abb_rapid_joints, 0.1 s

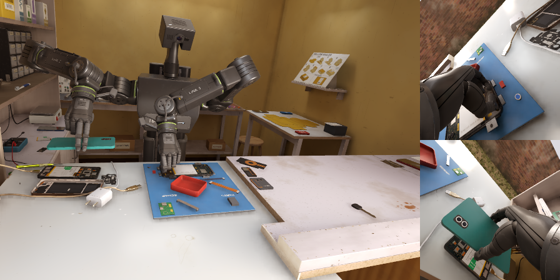R joints 134 58 -124 117 80 -62 50, 518 -239 103, 2 -8 -100, 99 14 1, 72, tips 12 -2 105, 19 82 105, 5 82 105, -9 36 47, -19 35 43. L joints 121 10 -120 109 75 -68 112, 492 -16 11, 0 0 -100, -99 -15 0, 3, tips 14 -28 90, 15 -51 92, 6 -36 63, -8 -34 55, -18 -33 50. Torso joints 668. Base. Camera 1260 -37 375, -93 19 -31, 16 98 12
T_ROB_R: MoveAbsJ [134.4,58.1,-124.1,116.6,80.3,-61.9,50.3], vmax, fine, tool0;
T_ROB_R: g_MoveTo 72.1;
T_ROB_R: Set_thumb [12.2,-2.3,104.8];
T_ROB_R: Set_index [19.3,82.3,105.0];
T_ROB_R: Set_middle [5.0,82.5,105.4];
T_ROB_R: Set_ring [-8.9,35.8,46.6];
T_ROB_R: Set_little [-18.6,35.4,42.8];
T_ROB_L: MoveAbsJ [121.4,9.7,-120.2,109.3,74.6,-67.8,111.6], vmax, fine, tool0;
T_ROB_L: g_MoveTo 2.8;
T_ROB_L: Set_thumb [14.3,-28.2,90.1];
T_ROB_L: Set_index [15.3,-50.8,91.8];
T_ROB_L: Set_middle [5.5,-36.3,62.5];
T_ROB_L: Set_ring [-8.0,-33.9,55.2];
T_ROB_L: Set_little [-18.1,-33.1,50.2];
Set_torso [667.6];
Set_base [0.0,0.0,0.0];

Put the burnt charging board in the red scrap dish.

T_ROB_R: MoveAbsJ [134.4,58.0,-124.1,116.5,80.3,-61.9,50.3], vmax, fine, tool0;
T_ROB_R: g_MoveTo 57.0;
T_ROB_R: Set_thumb [13.0,31.7,102.9];
T_ROB_R: Set_index [18.4,65.3,106.0];
T_ROB_R: Set_middle [4.9,64.5,104.4];
T_ROB_R: Set_ring [-9.0,36.0,46.3];
T_ROB_R: Set_little [-18.1,34.7,42.6];
T_ROB_L: MoveAbsJ [121.1,9.8,-120.4,109.4,74.2,-67.7,111.7], vmax, fine, tool0;
T_ROB_L: g_MoveTo 2.9;
T_ROB_L: Set_thumb [14.1,-28.1,90.1];
T_ROB_L: Set_index [15.2,-50.9,91.9];
T_ROB_L: Set_middle [5.5,-36.4,62.9];
T_ROB_L: Set_ring [-8.0,-34.0,55.1];
T_ROB_L: Set_little [-18.0,-33.1,50.3];
Set_base [0.0,0.1,0.0];
